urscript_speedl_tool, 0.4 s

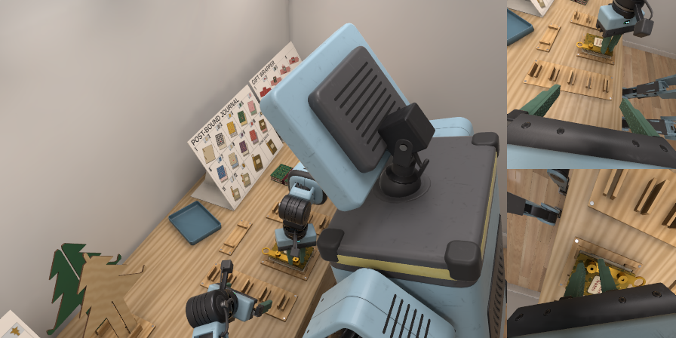R 54 1010 789, 0 100 0, -99 0 -14, 24. L -84 924 612, 33 71 61, 88 -1 -47, 110. Base. Camera 1056, -5 64 77, 100 7 0

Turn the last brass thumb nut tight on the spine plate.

speedl(in_tool([0.001, 0.000, -0.002, 0.02, 0.00, -1.93]), a=5) # right
rq_move(200) # right
speedl(in_tool([0.000, 0.000, 0.000, 0.00, 0.00, 0.00]), a=5) # left
rq_move(0) # left
set_base([0.000, 0.000, 0.000])
